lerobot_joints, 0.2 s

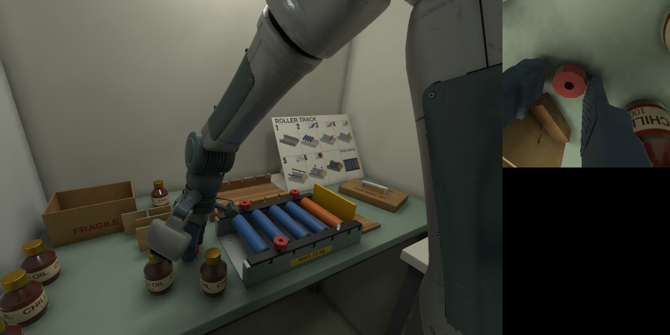R joints -12 12 121 16 37 -53, 483 134 16, 15 20 -97, -80 60 0, 39. Torso joints 22. Base. Camera 60 212 377, 82 -46 -34, -48 -88 3
{"j1.pos": -11.7, "j2.pos": 12.0, "j3.pos": 121.2, "j4.pos": 15.6, "j5.pos": 36.9, "j6.pos": -53.3, "grip.pos": 43, "t1.pos": 22.2, "forward.pos": 0.0, "left.pos": 0.0, "turn_left.pos": 0.0}

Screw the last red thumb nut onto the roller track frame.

{"j1.pos": -11.6, "j2.pos": 12.5, "j3.pos": 121.5, "j4.pos": 15.9, "j5.pos": 36.1, "j6.pos": -53.8, "grip.pos": 43, "t1.pos": 22.2, "forward.pos": -0.1, "left.pos": 0.0, "turn_left.pos": 0.0}
